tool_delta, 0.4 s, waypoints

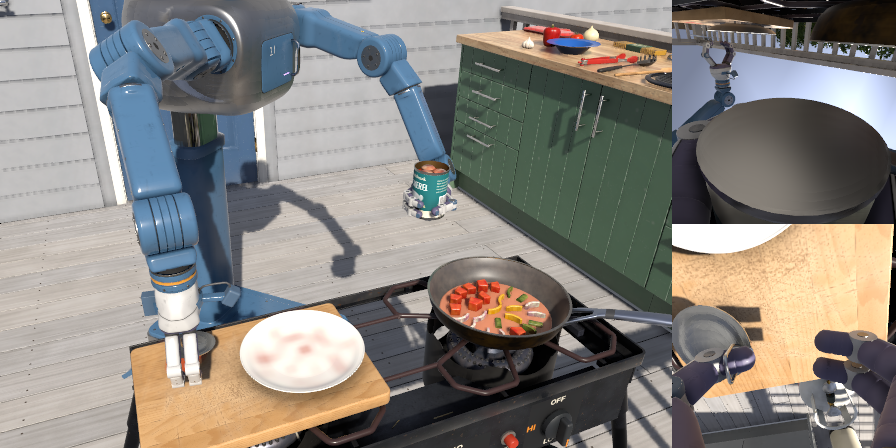R -213 557 621, 0 100 1, 20 1 -98, 43, tips 0 -30 130, 12 30 130, -12 29 130. L 187 520 1060, -29 -2 -96, 96 0 -29, 17, tips 0 25 142, 12 -10 142, -12 -9 142. Camera 1394, 0 46 89, 100 0 0

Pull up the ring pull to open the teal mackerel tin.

R499499497500500500501t500499500i500500500m500500500 L499500500500501500485t500473489i500517494m500516493
